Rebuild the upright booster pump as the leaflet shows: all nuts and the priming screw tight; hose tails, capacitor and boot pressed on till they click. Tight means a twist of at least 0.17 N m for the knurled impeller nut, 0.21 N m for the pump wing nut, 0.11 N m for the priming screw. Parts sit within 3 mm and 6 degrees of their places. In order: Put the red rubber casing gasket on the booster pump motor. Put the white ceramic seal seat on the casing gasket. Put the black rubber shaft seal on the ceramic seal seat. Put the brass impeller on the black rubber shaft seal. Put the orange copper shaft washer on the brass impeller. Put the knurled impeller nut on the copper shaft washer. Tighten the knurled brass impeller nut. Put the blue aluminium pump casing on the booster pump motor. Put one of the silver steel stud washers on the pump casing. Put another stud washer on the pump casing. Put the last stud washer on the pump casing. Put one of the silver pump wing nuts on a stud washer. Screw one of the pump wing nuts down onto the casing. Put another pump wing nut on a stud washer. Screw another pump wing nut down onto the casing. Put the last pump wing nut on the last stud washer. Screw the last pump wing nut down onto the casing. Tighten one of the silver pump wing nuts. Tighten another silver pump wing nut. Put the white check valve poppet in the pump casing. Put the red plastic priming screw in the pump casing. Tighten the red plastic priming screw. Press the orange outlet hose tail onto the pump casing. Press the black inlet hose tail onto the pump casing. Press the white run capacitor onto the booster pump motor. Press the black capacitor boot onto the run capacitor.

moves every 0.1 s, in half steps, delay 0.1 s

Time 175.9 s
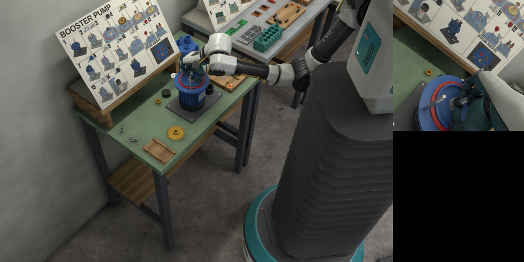C551 R495748516499600500422499563008t518531606i518562608m507544565r490542557l478541552e591723494

Rt499494500i499506500
Rt499492501i499508499m500499505r500499503l501498502
Rt499497500m500500506r500499506l501497503
Ri499506500m500500506l500499505
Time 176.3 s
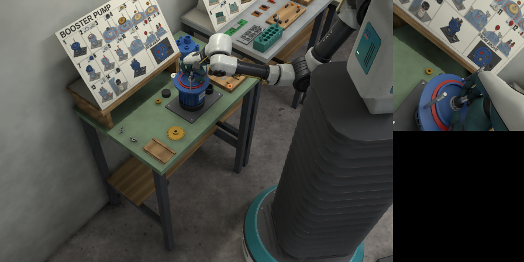C551 R495749516500600500422500563016t517524607i517566608m507544566r490541558l479541552e591723494

R496488500i499506500m500500505r500500504l500500504
R496470500l500500502
R493442499i499505500r500500502l500500502
R492410497500498500500r500500502
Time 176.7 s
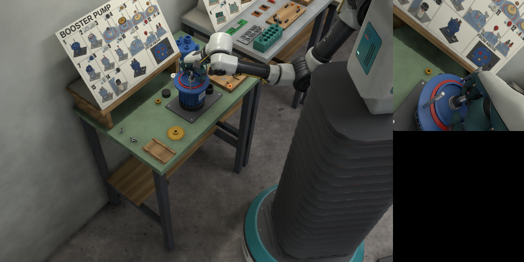C551 R496748516500600500423500563017t517524606i517569607m507543573r490540564l479539557e591723494

R489392488500492500500l500500502
R478396457500478500500
R470426425501462497500i500499500
R463470400502450499500i500497500
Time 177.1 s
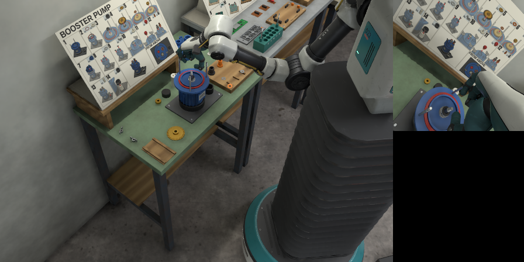C551 R493729512499600500418500557020t517524606i516574607m507543574r490540566l478539560e584720493

R465512394502444499500i500497500
R470556403500440500500i500498500
R473582419498438501500
R478604437498440501500
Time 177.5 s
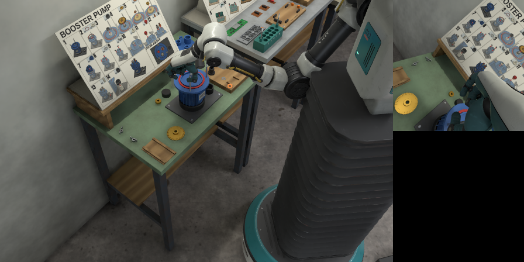C551 R486733493500600501403500523018t517524606i517571607m507543574r490540566l478539560e580718481

R481612447498442501500
R486618451500450500500
R487616453500460500500
R488608456498478501500
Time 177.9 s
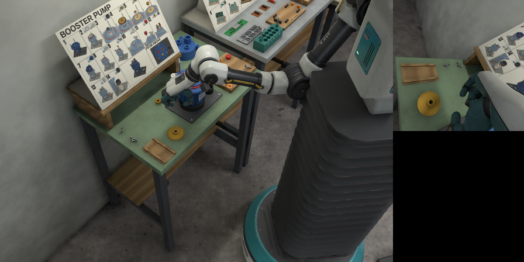C551 R482755483501600501401501487018t517524606i517570607m507543574r490540566l478539560e583720481

R489594465499492503500
R495574478
R499552489
R501524497
